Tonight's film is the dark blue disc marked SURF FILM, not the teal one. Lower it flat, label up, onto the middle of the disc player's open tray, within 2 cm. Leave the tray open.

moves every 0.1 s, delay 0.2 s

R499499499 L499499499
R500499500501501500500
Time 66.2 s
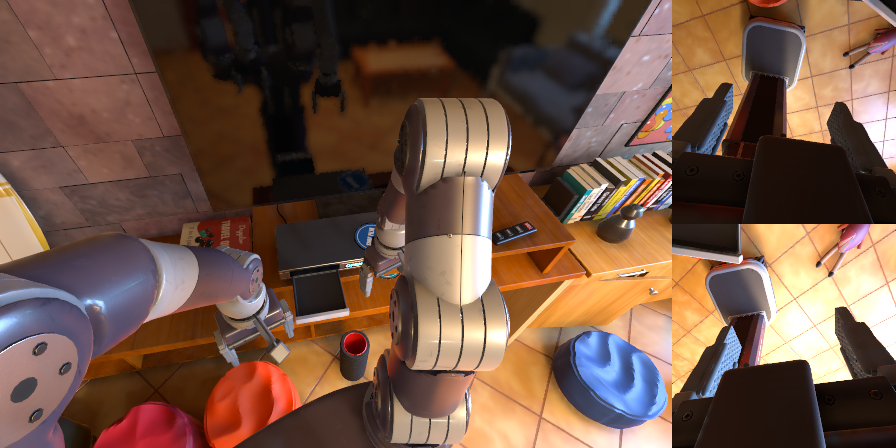C548 R528663352500600501587500549094e527546314 L467650309500600500587500549094e453542263

R503501505503503499500
R508504514505507498500 L500500498
R512507525509511498500
R516509536513516498500
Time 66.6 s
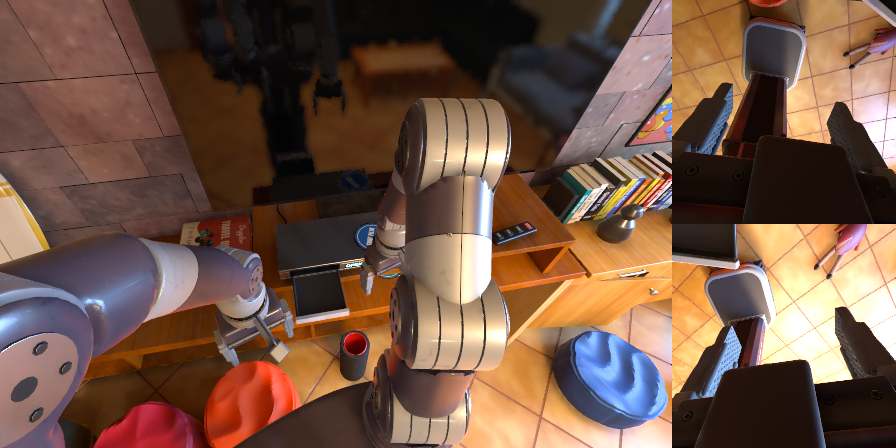C548 R529663354501600504589497546094e528547315 L467650309500600499587500549094e453542263

R518510544517520500500e508512519
R517510550521522503500e510514522
R516509555523523508500
R512508556524524514500
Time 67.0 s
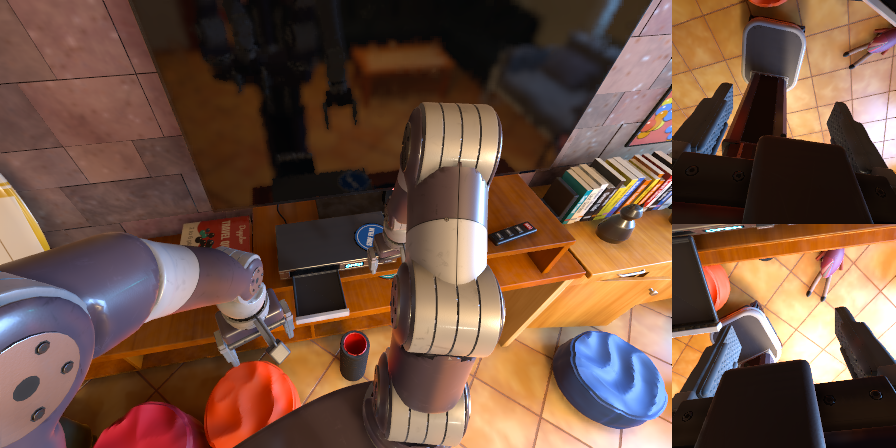C548 R537668371505597523598490520094e530552321 L467651309500600500587500549094e453542263

R508506554524523519500e517523522
R502504550523521525500e518526520
R496503542520519531500e521529520
R490501534517517536500e521529519
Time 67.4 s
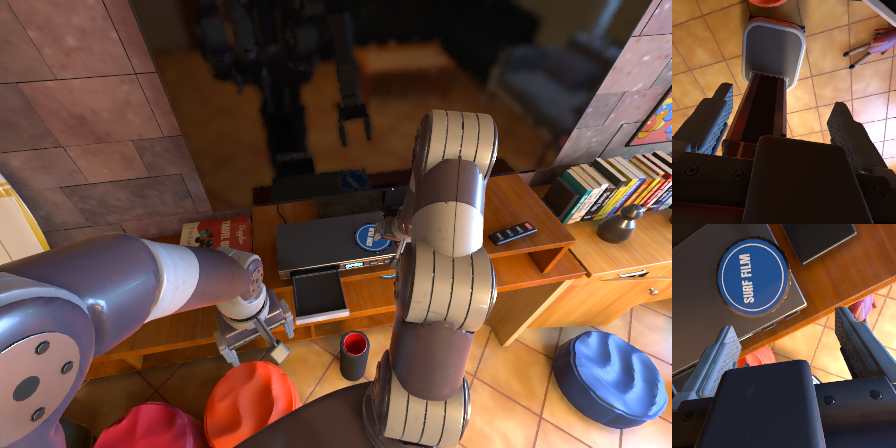C548 R541672395497584554598513485094e536560332 L467651308500600499587500549094e453542263

R486501524513513538500e521529516
R485499515509509539500e521529513
R485498507504506537500e519527510
R485497501501504534500e517524508
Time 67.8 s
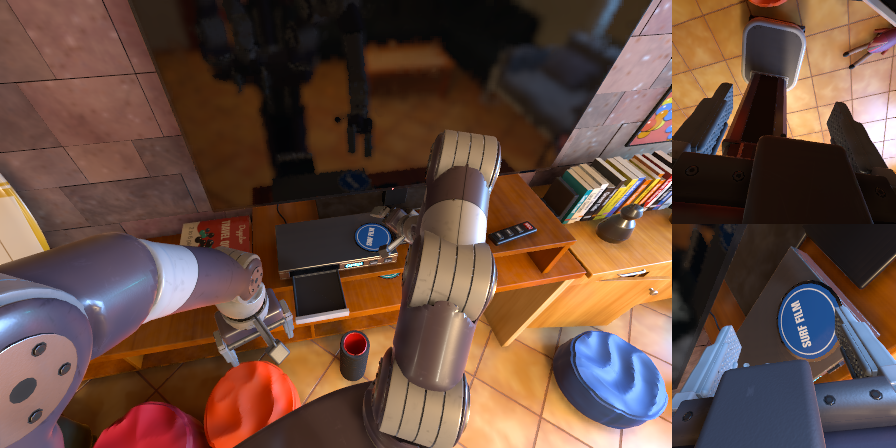C548 R537673409473562573571564472094e545572341 L467651308500600499587500549094e453542263

R488496497500502530500e514521506
R490496495499500524500e512518504
R493497495499499516500e509512502
R496497497500499508500e504507501 Le500499500
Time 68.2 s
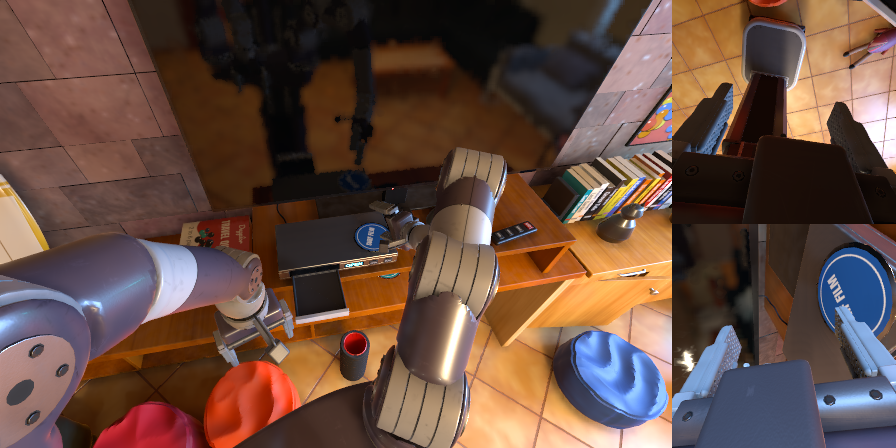C548 R532672410451543576532590470094e551582344 L467650308500600499587500549094e453541262

R499498498500500503500
hold
hold
hold
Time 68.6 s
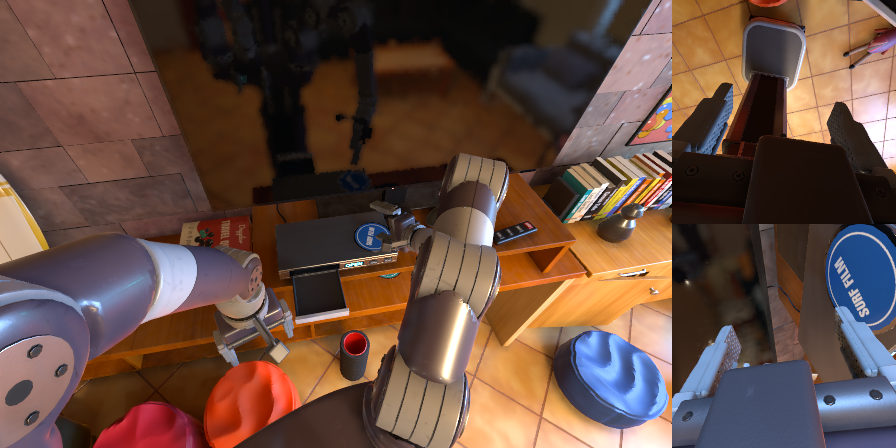C548 R530672409446538575521593469094e554585345 L467650308500600499587500549094e453542262

hold
hold
R499498497
R499497497
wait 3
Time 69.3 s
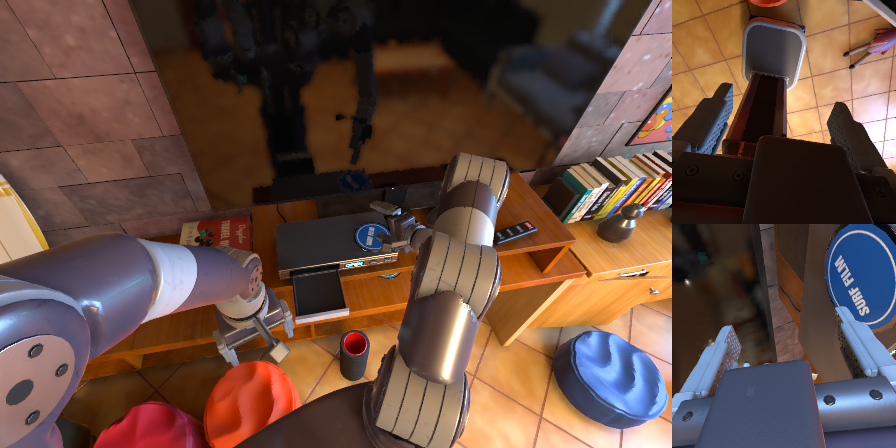C548 R530671409446538575522593469094e554585344 L467650308500600499587500549094e453542262

R499502502
R497507507
R495512514
R493516519
R494516516
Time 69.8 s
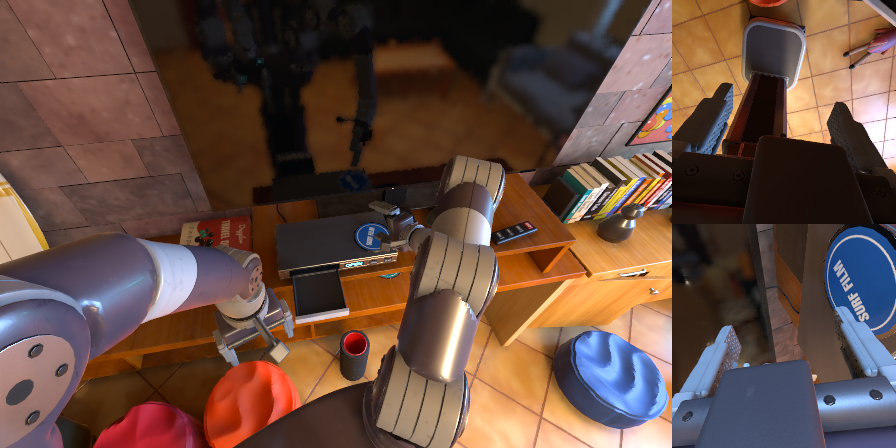C548 R529674412446538575521593469094e553587346 L467650309500600499587500549094e453542263

R497513508
R499509502
R500506499
R500503498
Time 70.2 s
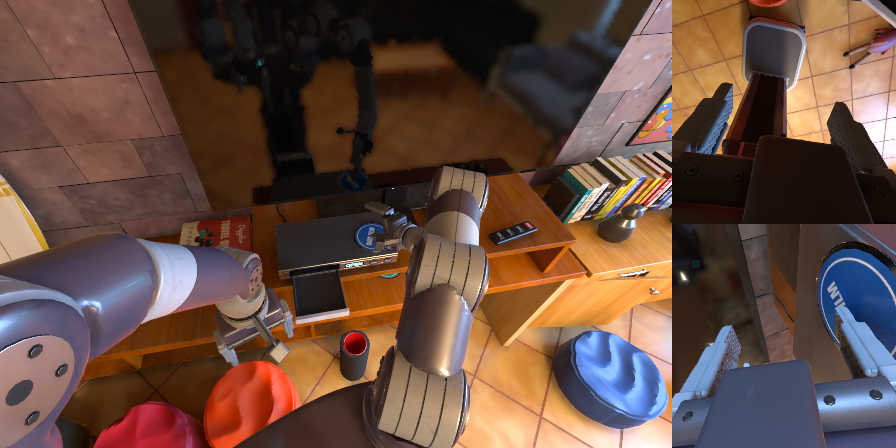C548 R528681418446538575521593469094e551595349 L467650308500600499587500549094e453542262

hold
R499499499
hold
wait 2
R500501499
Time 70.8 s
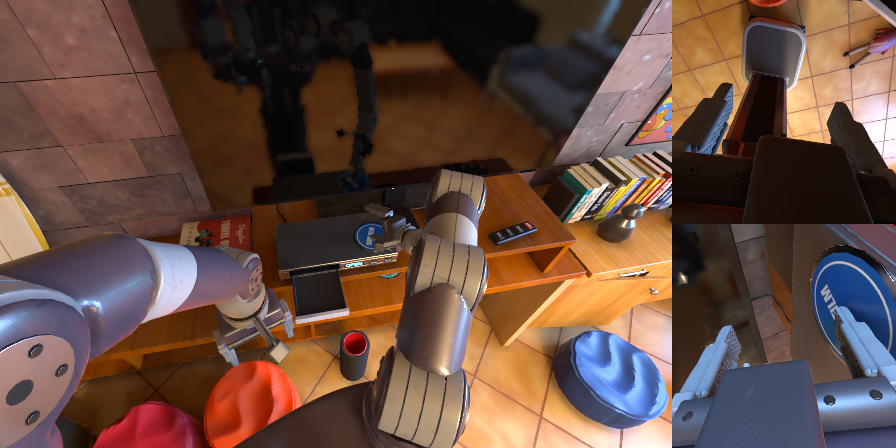C548 R527682418446538575522593469094e551597350 L467650308500600499587500549094e453542262

hold
hold
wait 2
R500501497
R501500492
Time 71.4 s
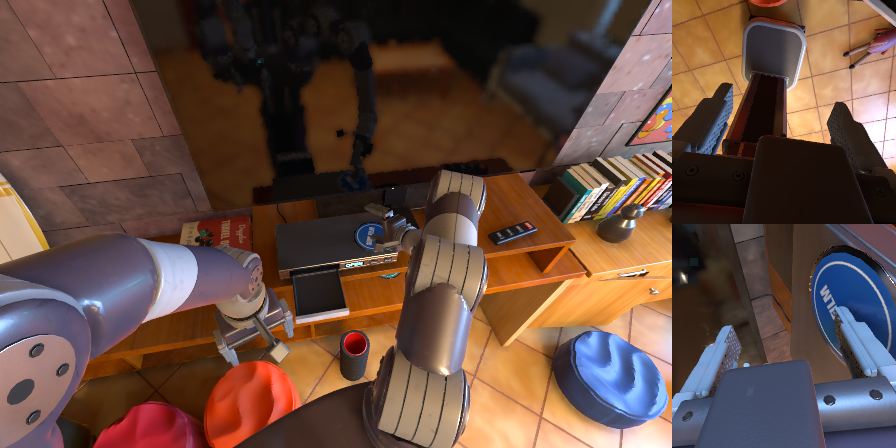C548 R528683418446537575521593469093e551597350 L467650309500600499587500549094e453542263

R502500487
R502500482
R502500479
R503500479
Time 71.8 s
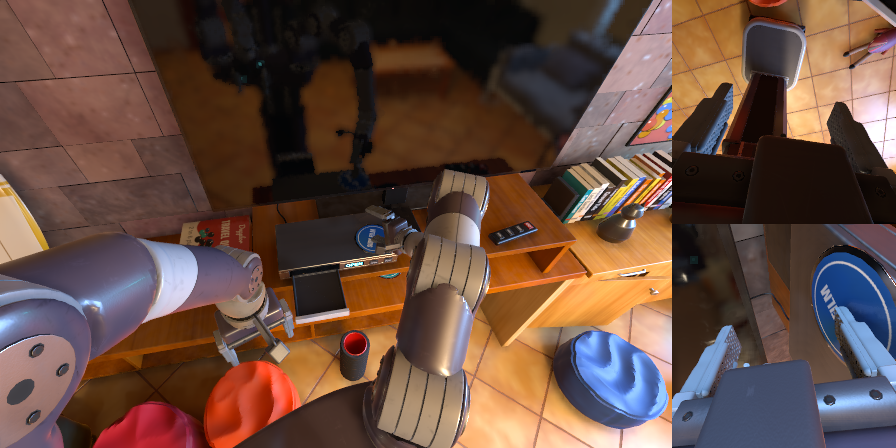C548 R528682416446537576521593470093e552596349 L467650308500600499587500549094e453542262

R503500481
R502500483
R501500487
R500500492
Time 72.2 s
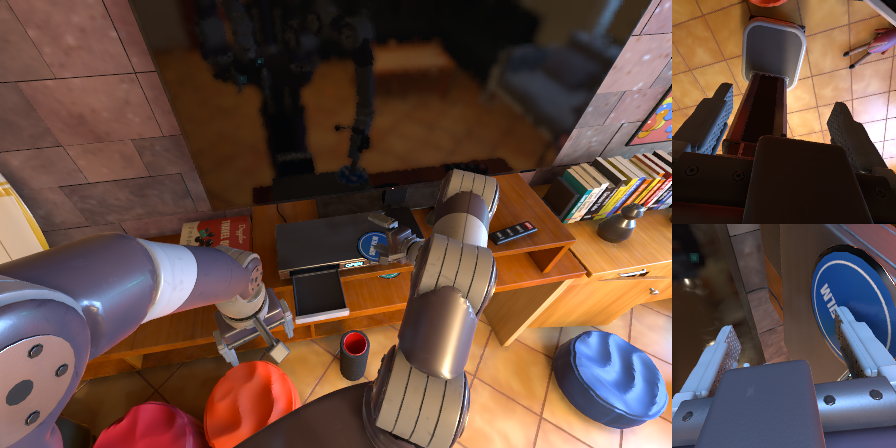C548 R530682407446537576522593470094e555595347 L467650308500600499587500549094e453542263

hold
hold
hold
R501496497501500500460
R503494493502500501460
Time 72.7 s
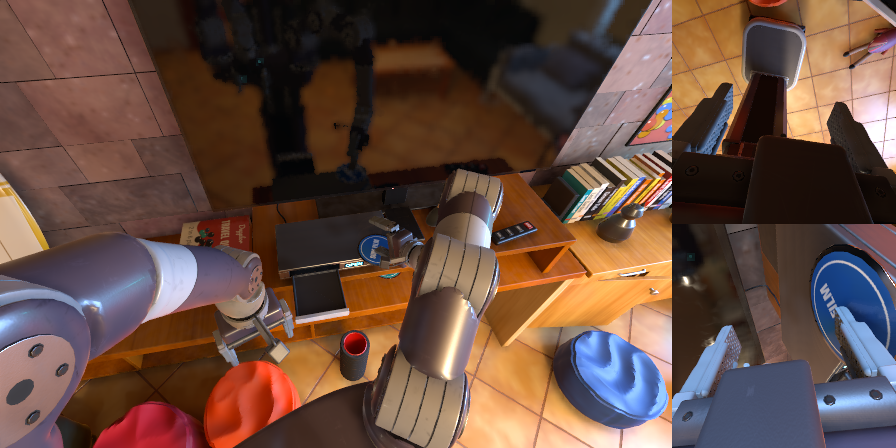C548 R530683405446537575522593470094e556594346 L467650309500600499587500549094e453542263

R510498484504500504460
R518505475508500506467
R522510470510500507500
R523512469511500508500
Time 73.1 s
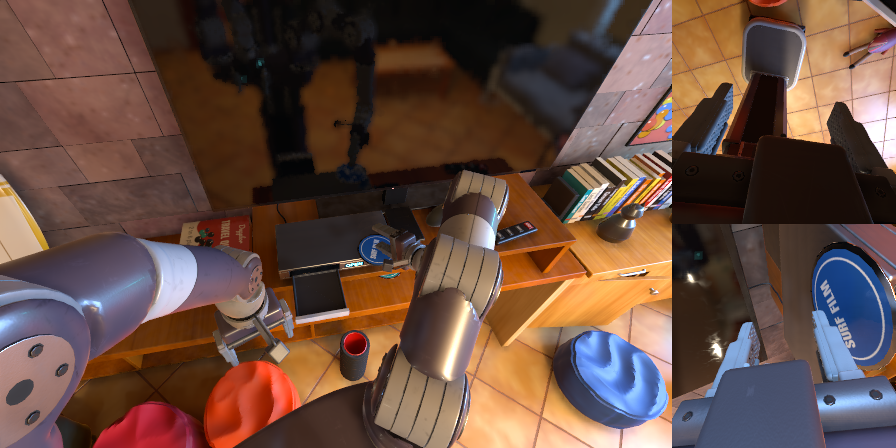C548 R532682401445534577519594472054e559595345 L467650308500600499587500549094e453542262

R520515472511500508500
R515517478510500507500
R507519488509501506500
R499518498507501505500
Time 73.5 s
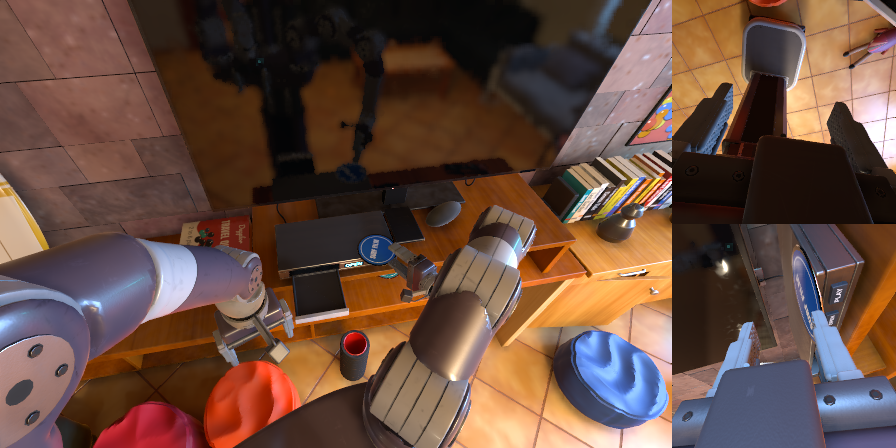C548 R541687390442517580510599486052e573611338 L467650309500600499587500549094e453542263

R494511506504500503500
R491504512
R490500512
R492499509
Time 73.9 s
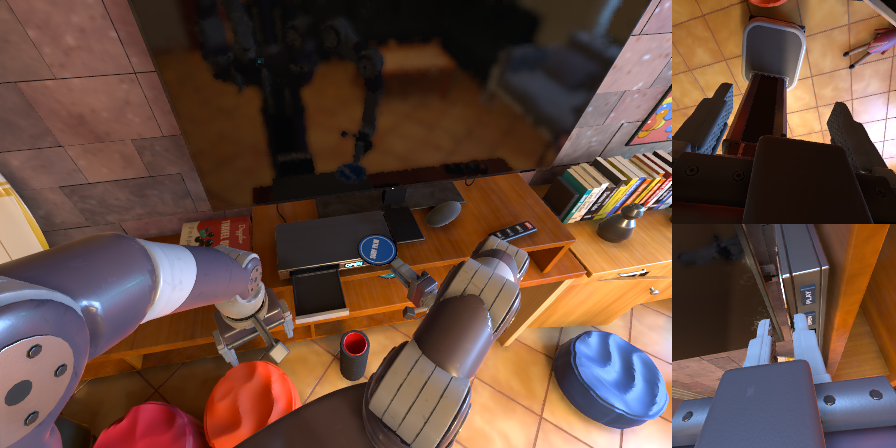C548 R543695387441502581501600499020e574626336 L466650308500600499587500549094e453542262

R496499504
hold
hold
R499498499500500500479
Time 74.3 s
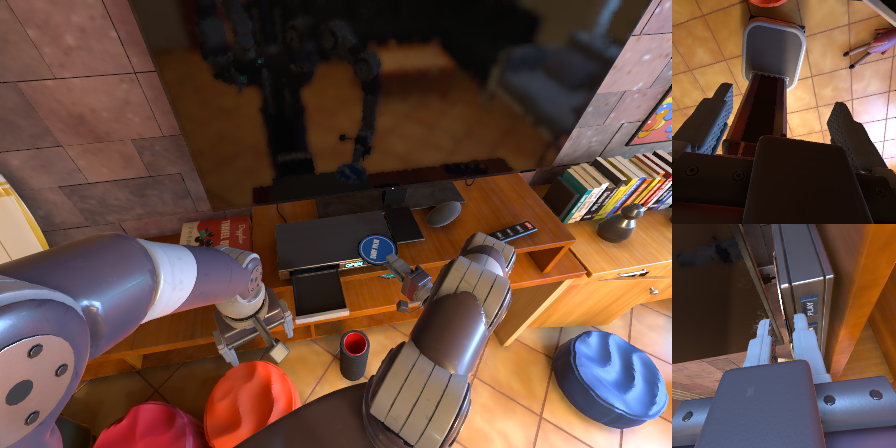C548 R540696392441502581501600499020e571626339 L467650308500600499587500549094e453542262

hold
hold
hold
hold
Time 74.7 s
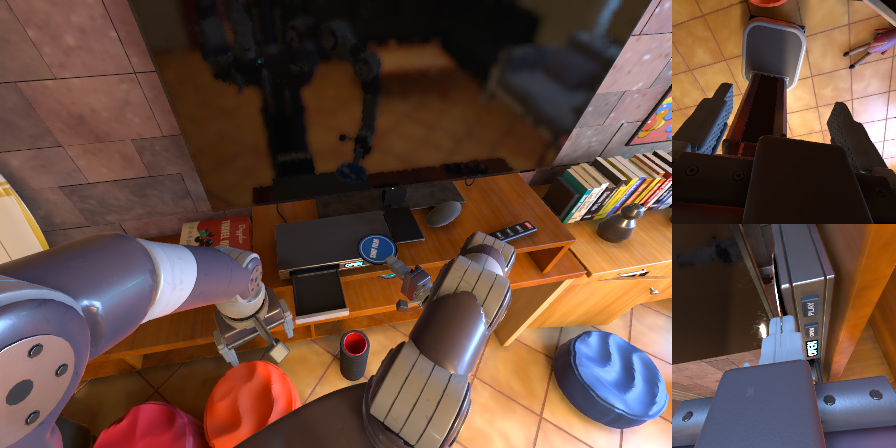C548 R540695392442502581501600498000e570626339 L467650308500600499587500549094e453542263

R500499498
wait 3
R499493498
R497488495500498500500
R488490490500492500500
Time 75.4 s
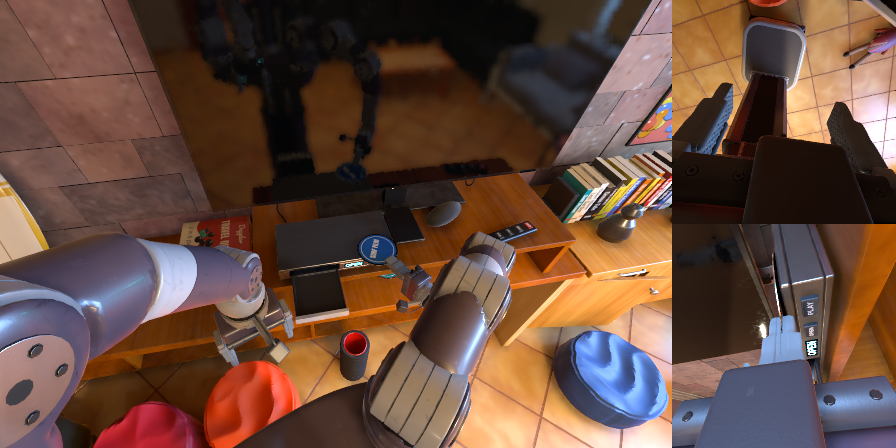C548 R540695392442502581501600498000e571626339 L467650308500600499587500549094e453542262

R480493486500487500500
R474497484500484500500
R470499482500483499500
R468500481500482499500
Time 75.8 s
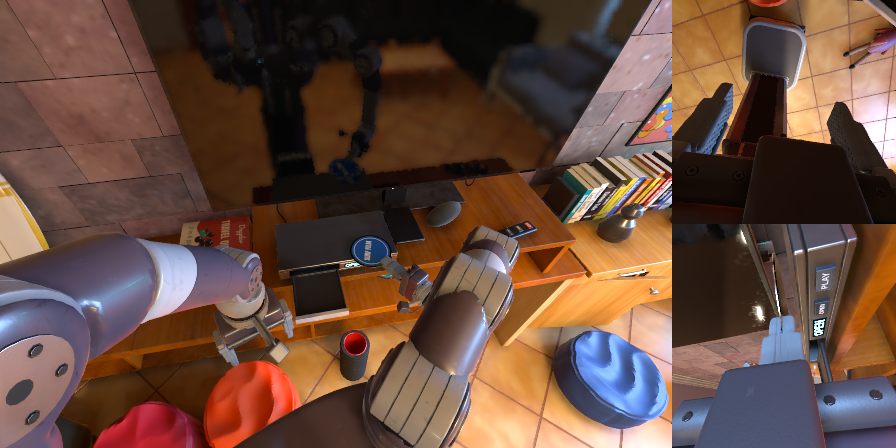C548 R534692387431503573502600498000e571622340 L466650309500600499587500549094e453542263

R469501481500482500500
R470501480500482500500
R470500480500482499500
R471500480500482499500
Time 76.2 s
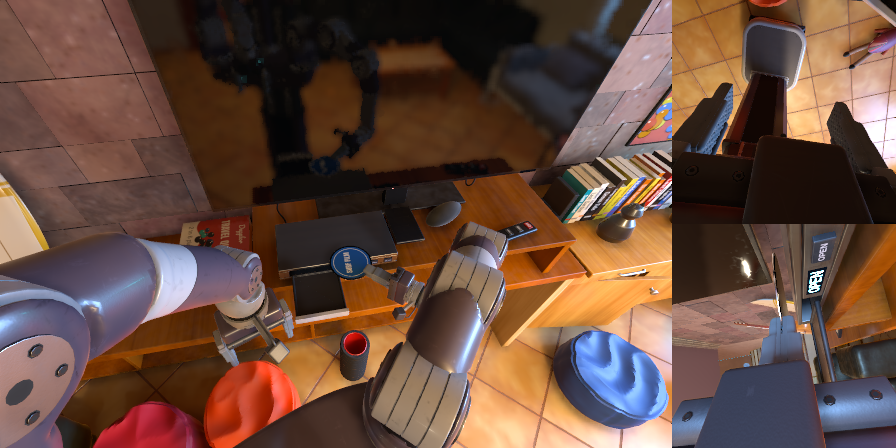C548 R520693380414503552503600498000e567623342 L467650308500600499587500549094e453542262

R471500480500482500500
R473500481500483500500
R477500484500485499500
R484500488500490500500
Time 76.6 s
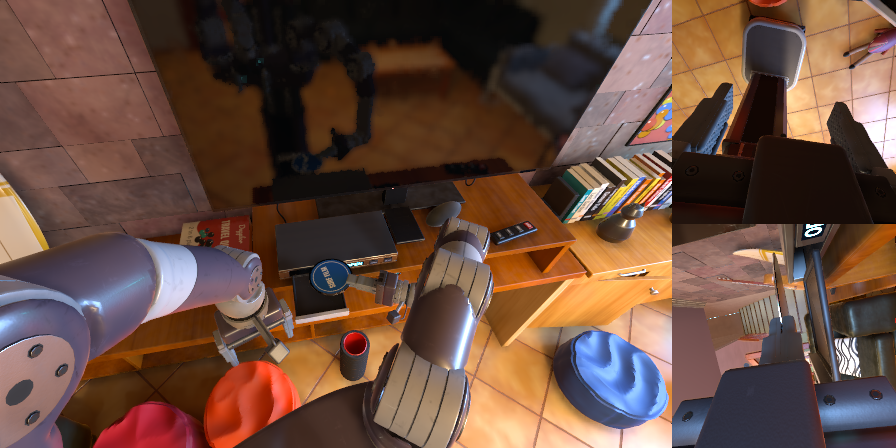C548 R507693371404505527504600499000e560623346 L467650309500600499587500549094e453542263

R490499492500494500500
R496499495500497500500
R499499498
hold
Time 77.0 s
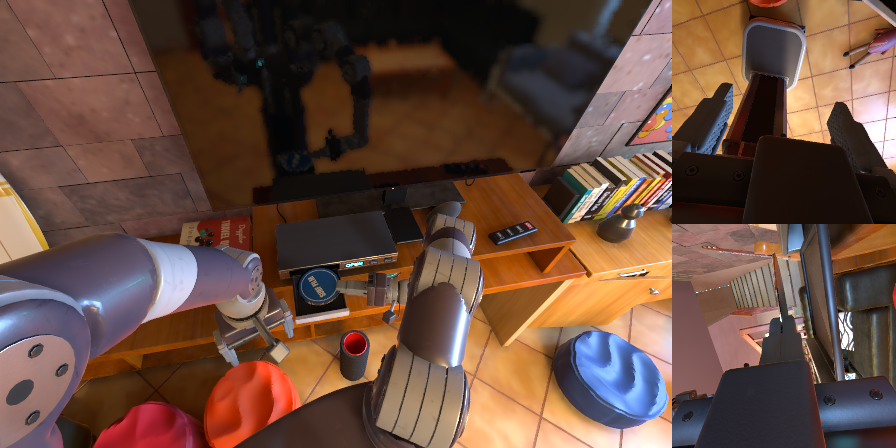C548 R501694367401505514505600499000e555623349 L467650308500600499587500549094e453542262

hold
R498502500500500498500
R497506500500500496500
R497508500500500495500
R498509499499500495500
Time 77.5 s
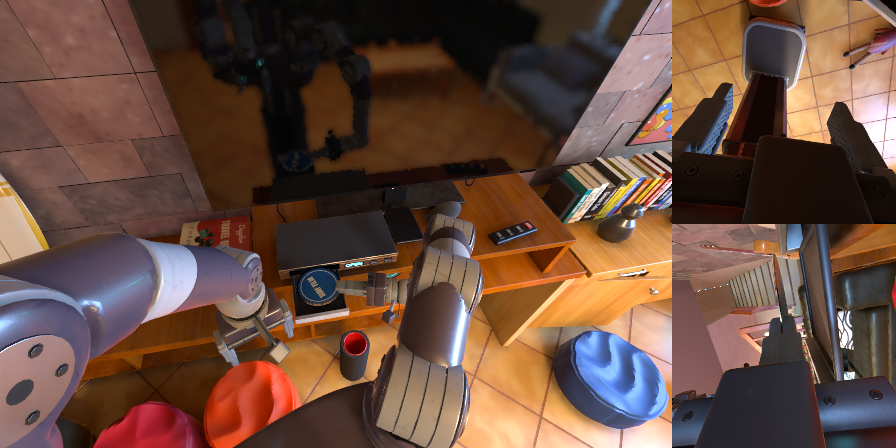C548 R501694367401506513505600499000e554623349 L467650308500600499587500549094e453542262

R499508499499500496500
R499507499500500497500
R499504499500500498500
R500500498500500499500
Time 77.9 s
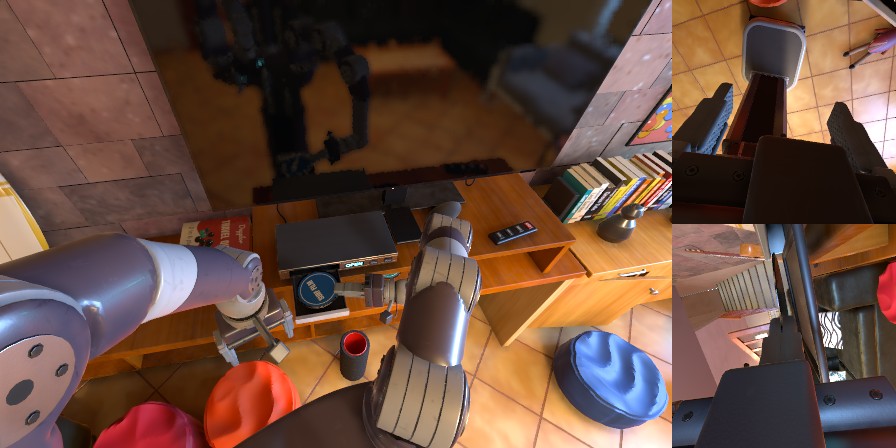C548 R500698368402513513513599498000e553623349 L467650308500600499587500549094e453542262

hold
hold
R499499499500500497513
R499499499499500493500
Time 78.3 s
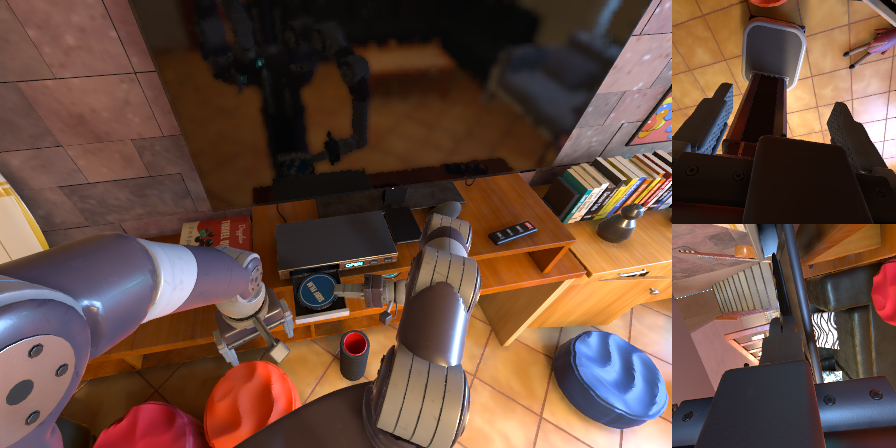C548 R500700368402515513515599498000e553623349 L467650308500600499587500549094e453542262

R499499499499500488500
R498500498499499485500
R499499498498499484500
R500499498497500483500
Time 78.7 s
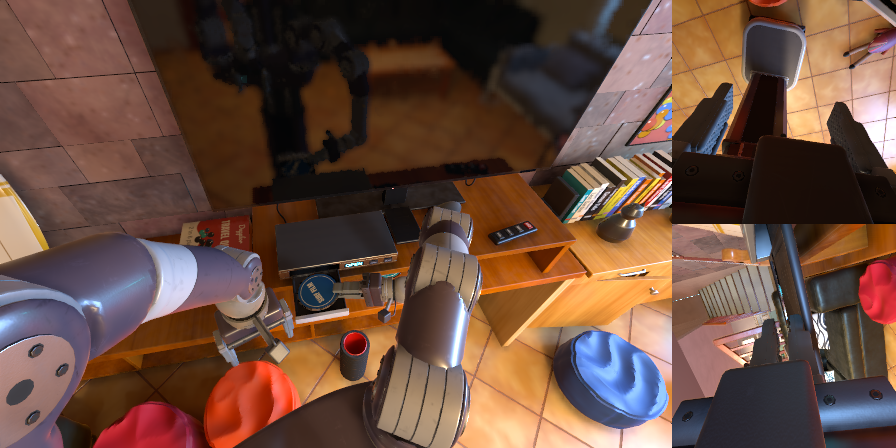C548 R500700368404525513525597497013e552617350 L467650308500600499587500549094e453542262

R502499498498500485500
R504499498499499487500
R505499498499499490500
R506499498499500493500
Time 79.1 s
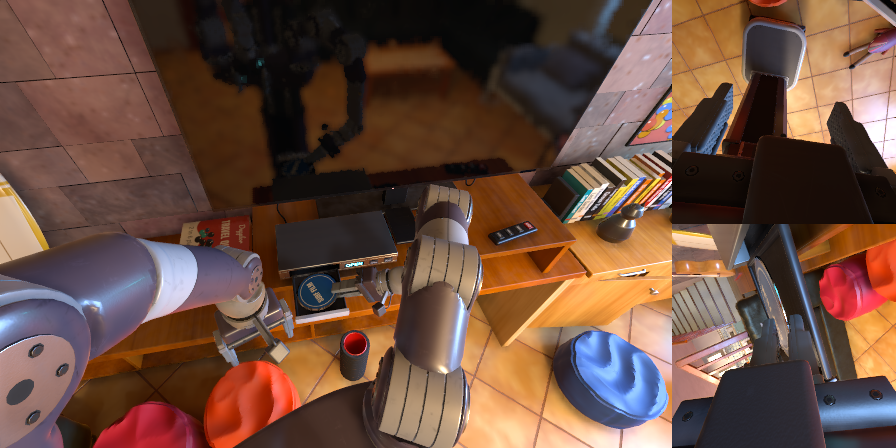C548 R500700368413548512547588494013e548604350 L467650308500600499587500549094e453542263

R507499498499500494500
R507499498499500495500
R509498498500500496500
R510497498500500497500
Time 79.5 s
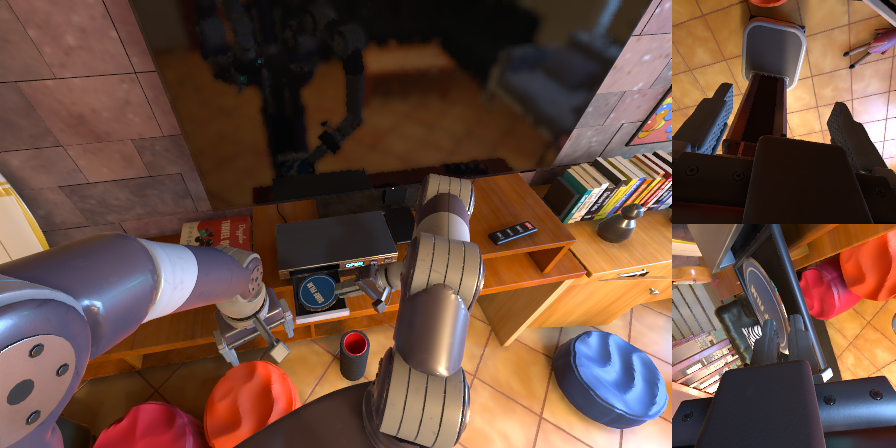C548 R503700368419558510558581492013e547598350 L467650309500600499587500549094e453542263

R506497498
R502498498
hold
hold
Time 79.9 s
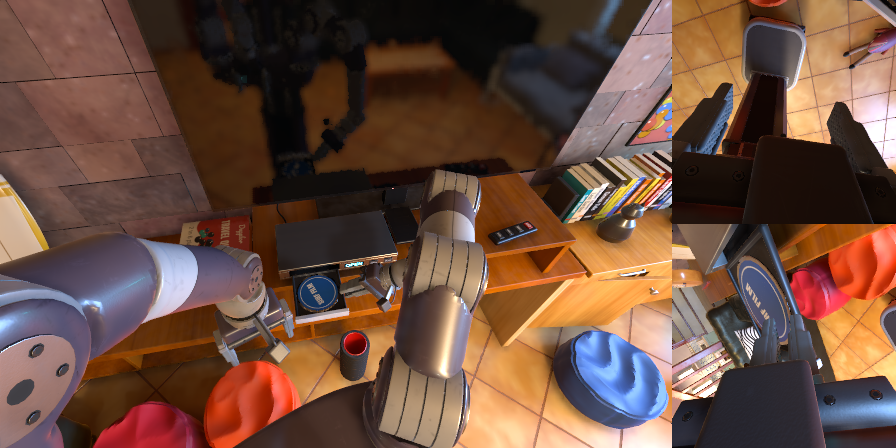C548 R506699367422562510561579492013e548596349 L467650309500600499587500549094e453542262

R503494499500500500540
R508488498500500500540
R515479496500500500540
R521472495500500500540
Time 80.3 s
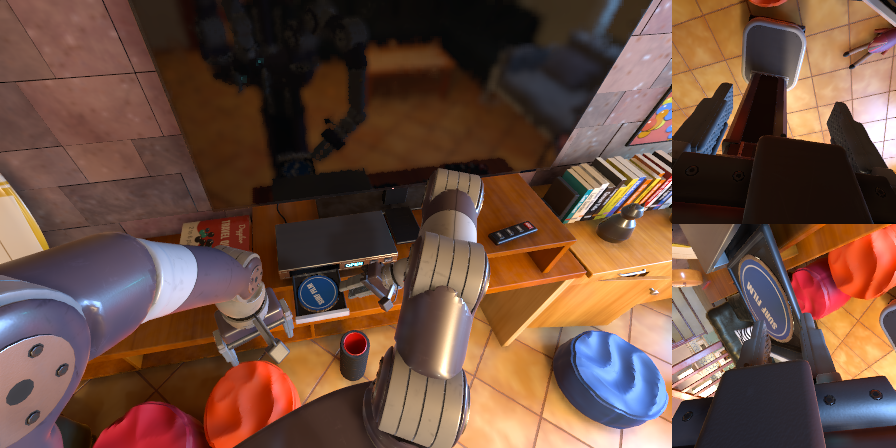C548 R508697367422562510561579492046e549595348 L467650308500600499587500549094e453542262

R523469495500499500539
R523469496
R517476497
R510485497
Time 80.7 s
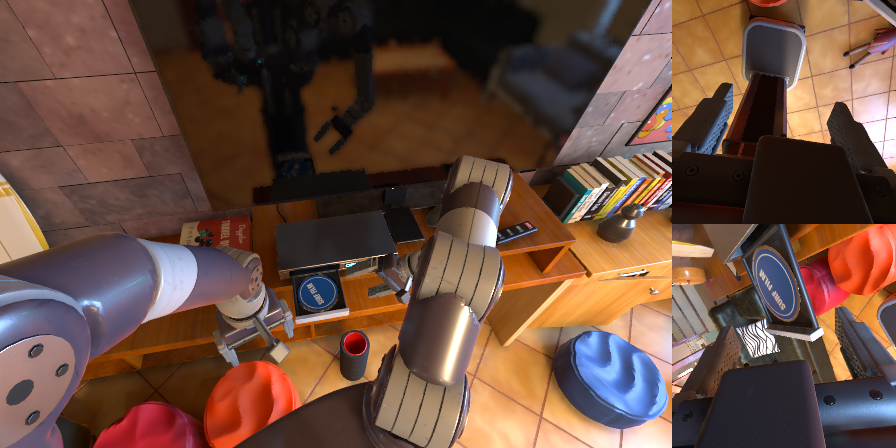C548 R517686366422562510562578492094e554585343 L467650308500600499587500549094e453542263

R504493498500500501500
R501497499
hold
hold
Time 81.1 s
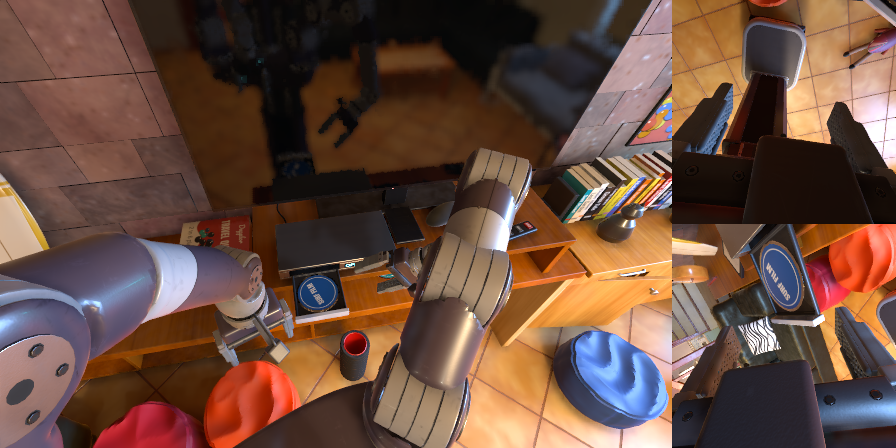C548 R521680365422561510561579492094e557579340 L467650309500600499587500549094e453542263

hold
hold
hold
hold
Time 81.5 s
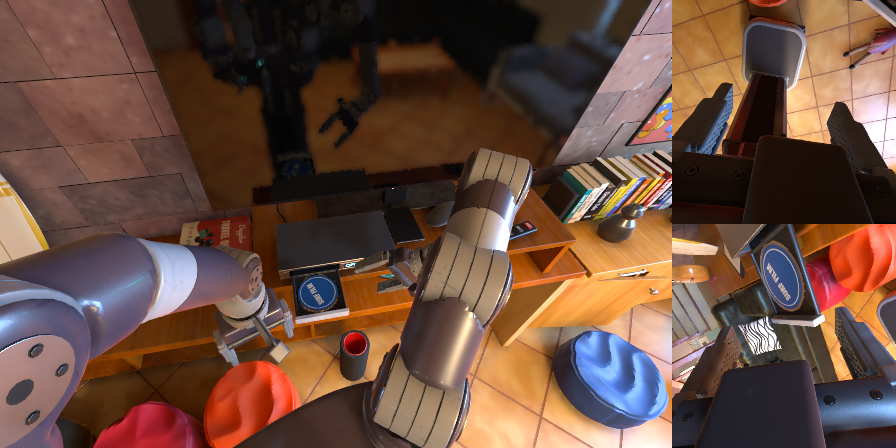C548 R521680365422561510561579492094e557579340 L467650309500600499587500549094e453542263

hold
hold
hold
hold
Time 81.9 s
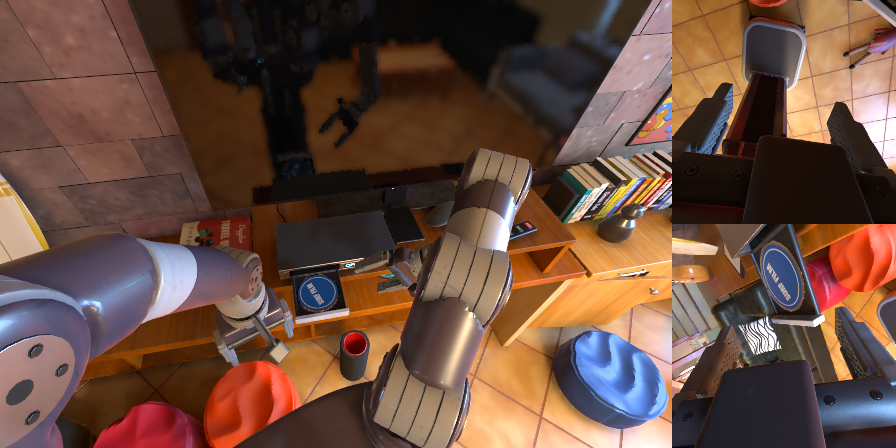C548 R521680365422561510561579492094e557579340 L467650309500600499587500549094e453542263

done
